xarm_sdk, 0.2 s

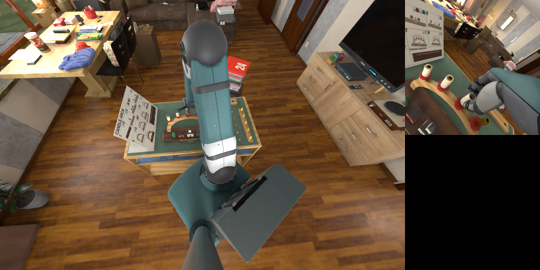R 497 -156 1027, 4 1 -100, 91 -41 3, 11, tips 14 33 124, 24 59 126, 6 60 125. Base. Camera -8 131 1709, 38 -31 -87, -63 -77 0
arm.set_servo_cartesian([496.8, -156.3, 1026.7, 178.2, -1.7, 66.1])
arm.set_gripper_position(100)
arm.move_thumb(14.2, 33.0, 124.5)
arm.move_index(24.1, 59.0, 126.1)
arm.move_middle(5.8, 59.7, 125.2)
base.move(0.0, 0.0, 0.0)

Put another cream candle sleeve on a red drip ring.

arm.set_servo_cartesian([496.2, -157.0, 1020.6, 178.2, -1.7, 66.1])
arm.set_gripper_position(0)
arm.move_thumb(16.5, 44.1, 120.6)
arm.move_index(22.8, 51.9, 123.6)
arm.move_middle(5.8, 56.3, 123.1)
